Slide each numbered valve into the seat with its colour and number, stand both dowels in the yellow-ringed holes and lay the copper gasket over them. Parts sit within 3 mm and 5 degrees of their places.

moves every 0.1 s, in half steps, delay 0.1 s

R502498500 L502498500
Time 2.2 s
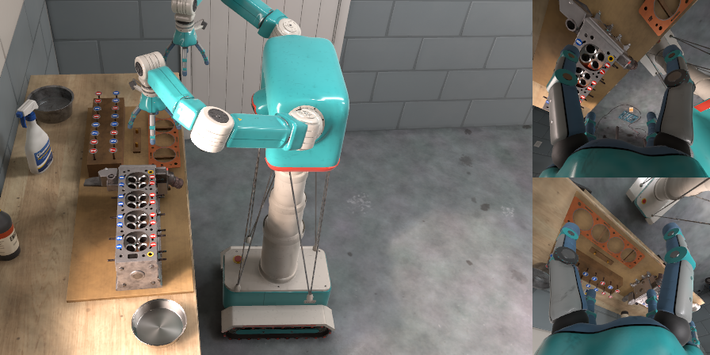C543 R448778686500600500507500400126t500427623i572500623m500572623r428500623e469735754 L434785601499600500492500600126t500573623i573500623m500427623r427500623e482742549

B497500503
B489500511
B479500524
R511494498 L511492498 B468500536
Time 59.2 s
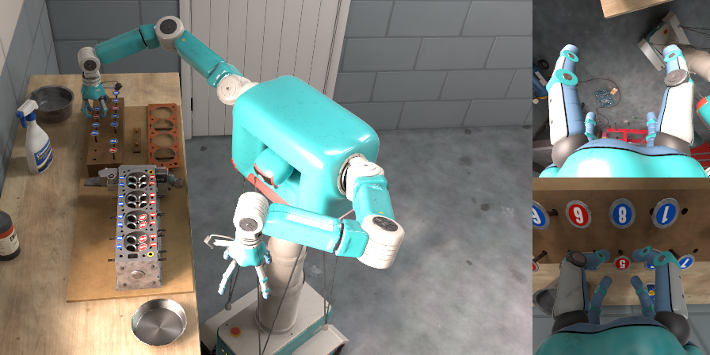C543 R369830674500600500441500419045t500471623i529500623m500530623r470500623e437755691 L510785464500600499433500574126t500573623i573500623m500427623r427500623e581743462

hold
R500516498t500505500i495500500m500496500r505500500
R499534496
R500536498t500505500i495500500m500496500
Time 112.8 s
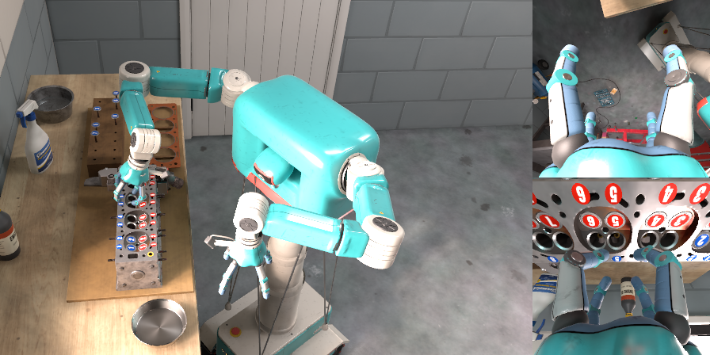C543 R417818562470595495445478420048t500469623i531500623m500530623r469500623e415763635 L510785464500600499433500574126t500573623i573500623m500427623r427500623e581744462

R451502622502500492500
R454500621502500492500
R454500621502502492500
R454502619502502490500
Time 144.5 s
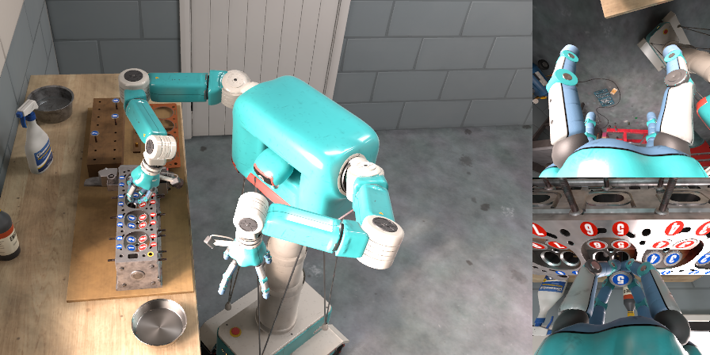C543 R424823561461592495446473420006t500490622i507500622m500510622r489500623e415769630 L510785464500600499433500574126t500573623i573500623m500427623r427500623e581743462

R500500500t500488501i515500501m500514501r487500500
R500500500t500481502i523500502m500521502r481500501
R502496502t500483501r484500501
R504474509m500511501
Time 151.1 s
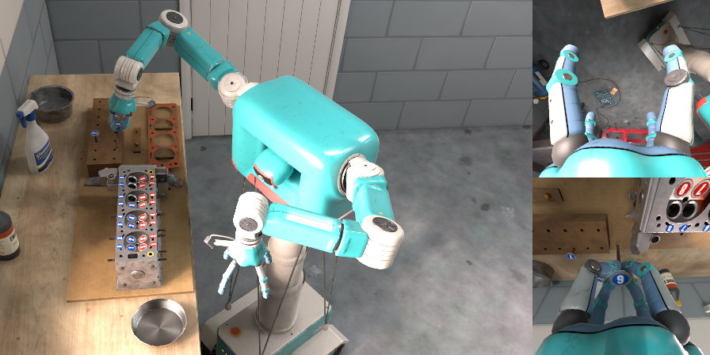C543 R404799612477597493444481419001t500492621i505500621m500506621r491500621e435750686 L510785464500600499433500574126t500573623i573500623m500427623r427500623e581744462

R558494390496500509500e436526398
R563496395496500509500e444526388
R568496400498500510500
R571500407498500508500t500512493i480499485m500482487r522499485
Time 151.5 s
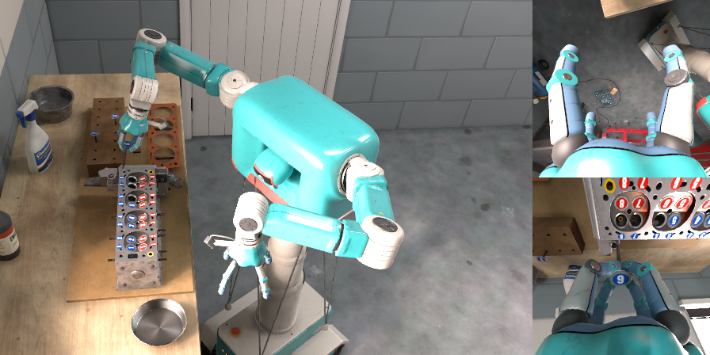C543 R416799588470595491446475420001t500492621i505500621m500506621r491500621e421756664 L510785464500600499433500574126t500573623i573500623m500427623r427500623e581744462

R567508418496500507500
R540524449
R510534480
R497524497
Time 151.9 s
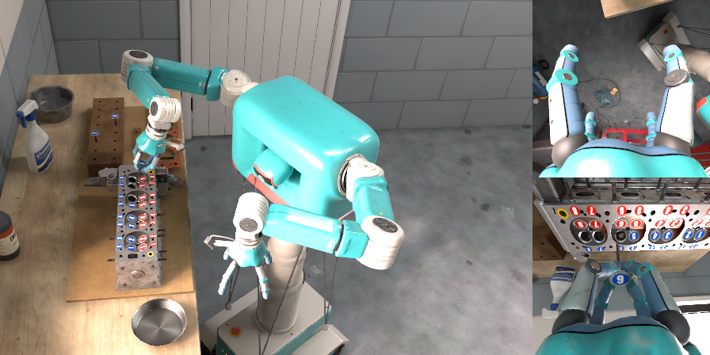C543 R428801571465593489447471420001t500492621i505500621m500506621r491500621e416760641 L510785464499600499433500574126t500573623i573500623m500427623r427500623e581744462

hold
hold
hold
R498506498499500504500
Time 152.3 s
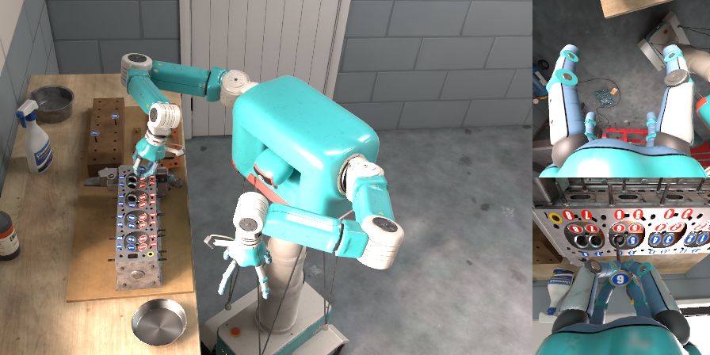C543 R428805570465593489447471420001t500492621i505500621m500506621r491500621e415762641 L510785464500600499433500574126t500573623i573500623m500427623r427500623e580744462

R495516495497500505500
R493528494497500505500
R488536497
R486542499t500511494i480499486m500482487r522499485
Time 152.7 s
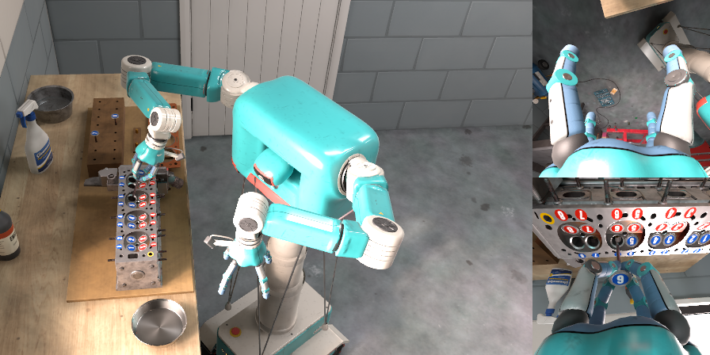C543 R427809569462592488448468421001t500492621i505500621m500506621r491500621e415764640 L510785464500600499433500574126t500573623i573500623m500427623r427500623e580744462

R486542499
R488540499
R490536498
R494522499
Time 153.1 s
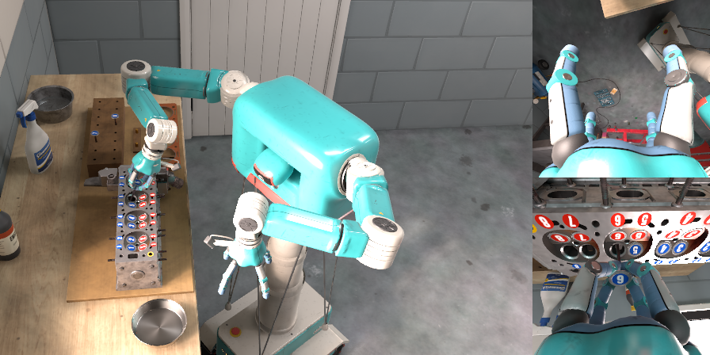C543 R423818569462592488448468421001t500492622i505500621m500506621r491500621e415769641 L510785464500600499433500574126t500573623i573500623m500427623r427500623e580744462

hold
hold
R502496502
Rt500508495i485499490m500486491r517499489
R500500502t500503498i495500497m500495497r506500497
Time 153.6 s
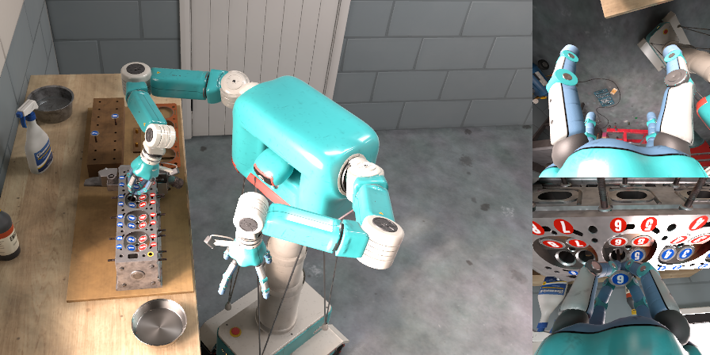C543 R422821569462592488448468421001t500492622i505500621m500506621r491500621e415771642 L510785464500600499433500574126t500573623i573500623m500427623r427500623e580744462

R500502500t500499500i501500500m500501500r499500500
R500502500t500498500i502500500m500502500r498500500
R500502500t500497500i503500500m500503500r497500500
Rt500496500i504500500m500504500r496500500
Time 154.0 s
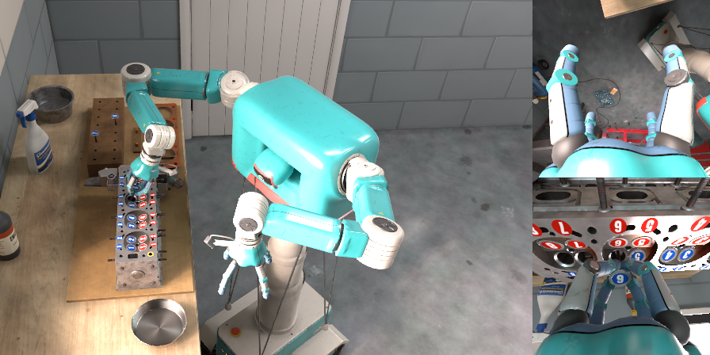C543 R422822568462592488448468421005t500490622i507500622m500508621r489500622e415771642 L510785464500600499433500574126t500573623i573500623m500427623r427500623e580744462

R500500502t500487501i516500501m500515501r487500501
Rt500481501i522500501m500521501r481500501
R502496502i520500501m500518501r484500501
R503476507m500512501
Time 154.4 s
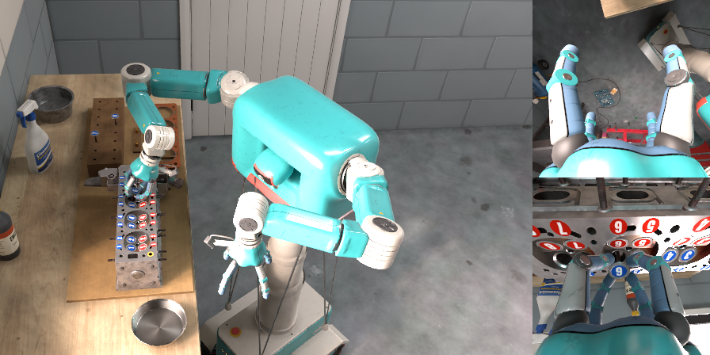C543 R422823568462592487448468421034t500475623i522500623m500522622r476500623e415772642 L510785464500600499433500574126t500573623i573500623m500427623r427500623e580744462

R500458518500500498500
R478464553504500493500r498500500e507466561
R453482586504500489500e518460606
R439496603503500486500
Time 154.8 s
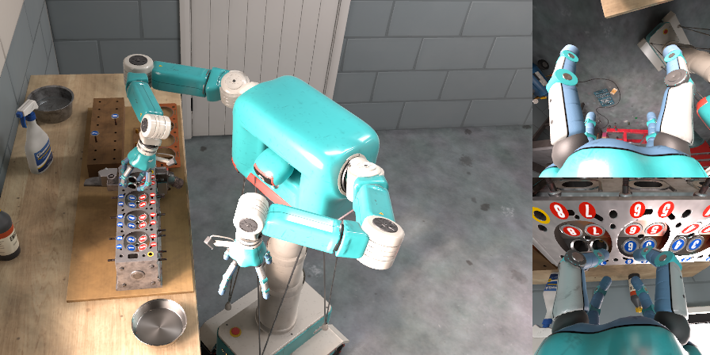C543 R419817576465593489447471420048t500469623i531500623m500530623r469500623e416767648 L510785464500600499433500574126t500573623i573500623m500427623r427500623e581743462

R437502605503500484500
R435502605505500485500
R437504605505500487500
R435504605505500487500
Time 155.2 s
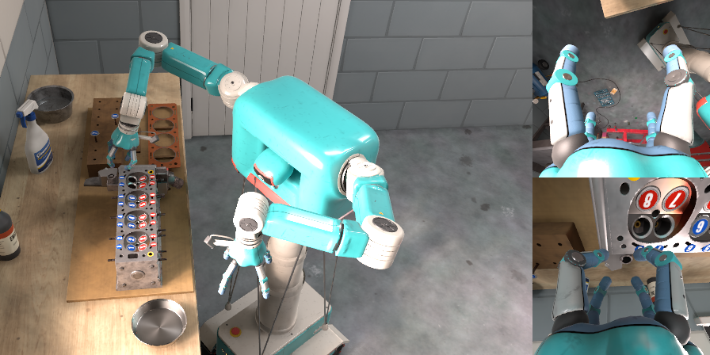C543 R405818599476597492444480420048t500469623i531500623m500531623r469500623e424760673 L510785464500600499433500574126t500573623i573500623m500427623r427500623e580744462

R435506605505502487500
R435508605505502485500
R434508607505500485500
R434510607505500487500
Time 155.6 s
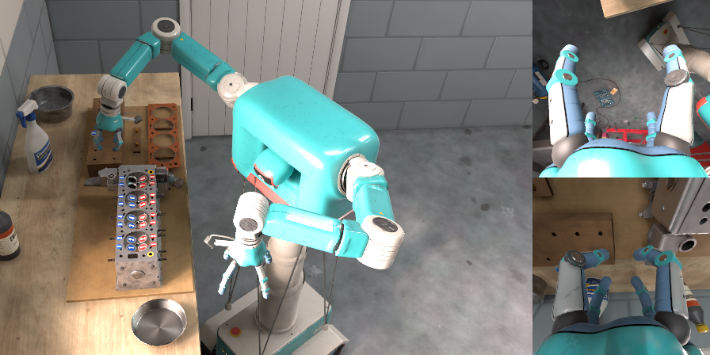C543 R390820622487599496441489420048t500469623i531500623m500531623r469500623e433754685 L510785464500600499433500574126t500573623i573500623m500427623r427500623e580744462

R437512605505500487500
R440516600505500487500
R444522588504500489500
R463532558504498493500
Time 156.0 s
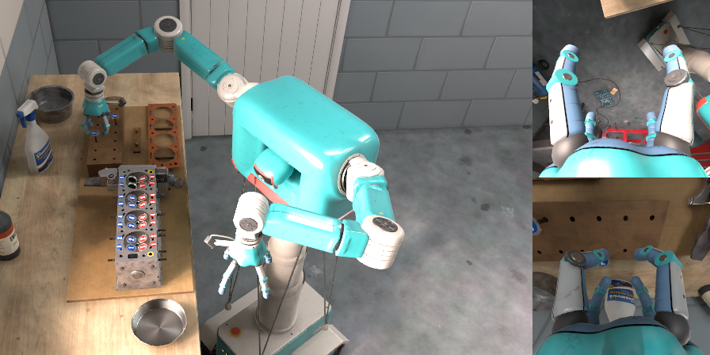C543 R377823644497600499440498420048t500469623i531500623m500531623r469500623e435754688 L510785464499600499433500574126t500573623i573500623m500427623r427500623e581744462

R484538525
R496524507
R502506502
hold
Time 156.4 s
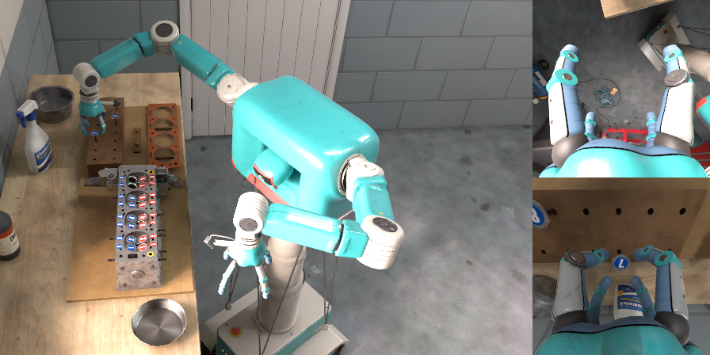C543 R373829650500600500441500419048t500469623i531500623m500531623r469500623e433758686 L510785464500600499433500574126t500573623i573500623m500427623r427500623e581744462

hold
R500514500t500504500i496500500m500496500r504500500
R500530500t500505500
R500534500i496500500m500496500r505500500
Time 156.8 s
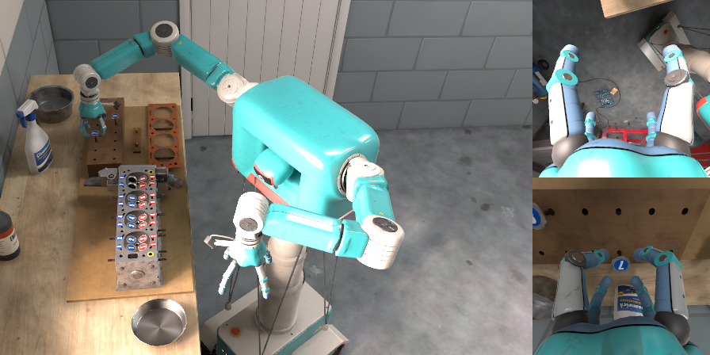C543 R373832650500600500441500419045t500471623i530500623m500529623r470500623e433758686 L510785464499600499433500574126t500573623i573500623m500427623r427500623e580744462

R500526502t500505500i496500500m500496500r505500500
R502514502t500505500i496500500m500496500r504500500
R502506500t500505500i496500500m500496500r505500500
Rt500505500i496500500m500496500r505500500
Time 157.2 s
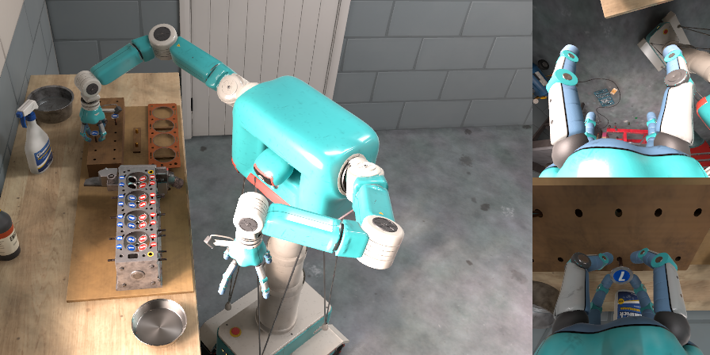C543 R373837650500600500441500419034t500477623i525500623m500525623r476500623e432760686 L510785464500600499433500574126t500573623i573500623m500427623r427500623e580744462

Rt500505500i496500500m500496500r505500500
Rt500505500i496500500m500496500r505500500
Rt500505500i495500500m500495500r505500500
R502494500t500505500i495500500m500495500r505500500
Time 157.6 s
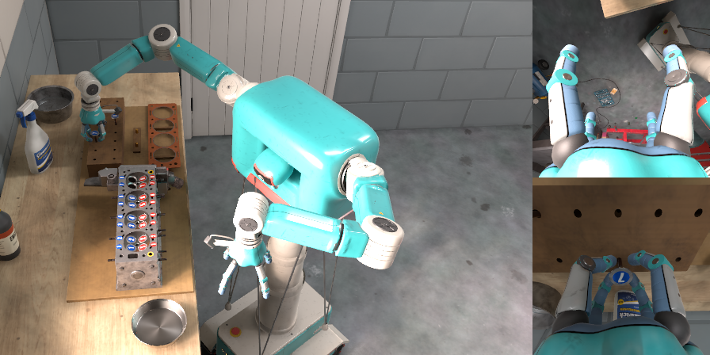C543 R373837650500600500441500419024t500483623i521500623m500520623r481500623e432761686 L510785464500600499433500574126t500573623i573500623m500427623r427500623e580744462

R502486500t500505500i495500500m500495500r505500500
R502462500t500505500i495500500m500495500r505500500
R500436502t500505500i495500500m500495500r505500500
R500410502t500500499i495500500m500499500r505500500
